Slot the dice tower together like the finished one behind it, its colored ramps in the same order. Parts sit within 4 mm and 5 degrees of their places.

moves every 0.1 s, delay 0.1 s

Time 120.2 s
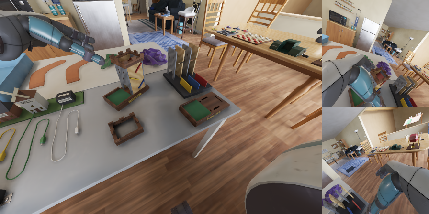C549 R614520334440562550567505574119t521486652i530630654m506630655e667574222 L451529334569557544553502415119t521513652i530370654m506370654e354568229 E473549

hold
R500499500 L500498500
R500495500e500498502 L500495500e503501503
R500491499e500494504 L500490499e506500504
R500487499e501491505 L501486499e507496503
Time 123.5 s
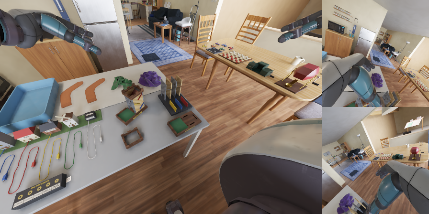C549 R603523356439560551567504574119t521486652i530630654m506630655e659590263 L440531355569556545553504415119t521513652i530370654m506370654e357583248 E473549

R499488501e499488505 L500491501499499500500e510485487
R499493501499500499500e498492506 L499496502e509491490
R499498502e498497508 L498500502499500499500e506499495
R498501502e498500507 L499505502e503505500
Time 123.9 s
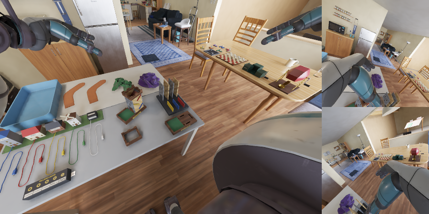C549 R599528364439561551567504574119t521486652i530630654m506630655e654594274 L435536363569557545553503415119t521513652i530370654m506370654e357585251 E473549

R499499501 Le501502503
hold
hold
hold
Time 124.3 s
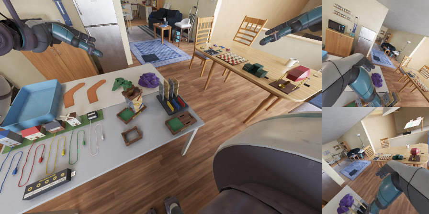C549 R599528364440562550567504574119t521486652i530630654m506630655e654594274 L436537363570557544553501415119t521513652i530370654m506370654e358586250 E473549

B500499498
B499494494
B497488487
B496481480
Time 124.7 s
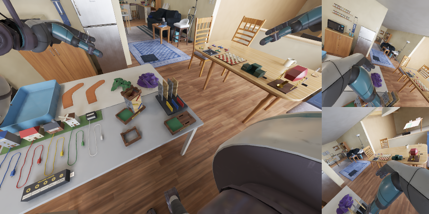C549 R599527364440562551567504574119t521486652i530630654m506630655e654594275 L436537363570556544553501415119t521513652i530370654m506370654e358586250 E473549

B495476473
B494471468
B493468465
B492466463
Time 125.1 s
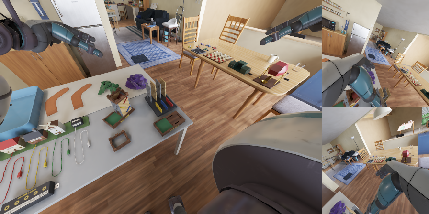C549 R599528364440562551567504574119t521486652i530630654m506630655e654594274 L436537363570556544553502415119t521513652i530370654m506370654e358586251 E473549

B492465461
L500499499 B492465461
B493466463
B493469467
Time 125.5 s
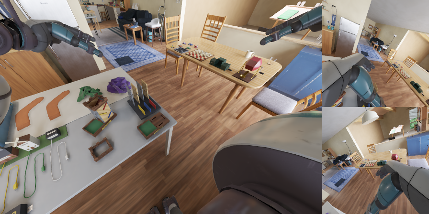C549 R599528364440562551567504574119t521486652i530630654m506630655e654594274 L436537363570556544553502415119t521513652i530370654m506370654e358586251 E473549

B494474471
B495479476
B497484482
B498490489
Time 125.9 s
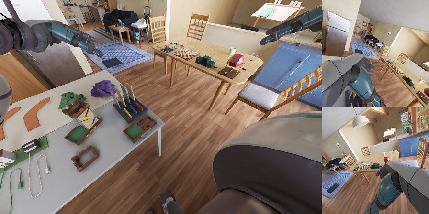C549 R599528364439561551567505574119t521486652i530630654m506630655e653594274 L435537363569557544553502415119t521513652i530370654m506370654e357586250 E473549

hold
hold
L497500499500500500500
hold
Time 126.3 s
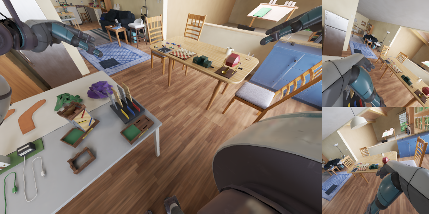C549 R599528364439561551567505574119t521486652i530630654m506630655e653594274 L435537363569557544553502415119t521513652i530370654m506370654e357586251 E473549

hold
hold
E503500
E521500
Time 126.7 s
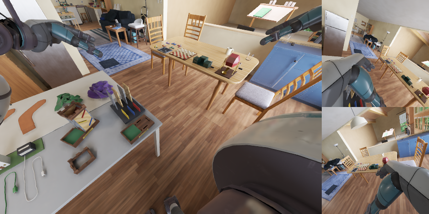C549 R599528364440562551567504574119t521486652i530630654m506630655e654594274 L436537363569557544553502415119t521513652i530370654m506370654e358586251 E473549

E549499
E575499
R500500500 L500500500 E583499
E569499
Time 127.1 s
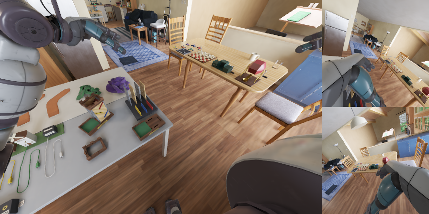C549 R624528340451562562581504559119t521486652i530630654m506630655e659594242 L464537373577557529534502406119t521513652i530370654m506370654e365586279 E485548

hold
hold
hold
hold
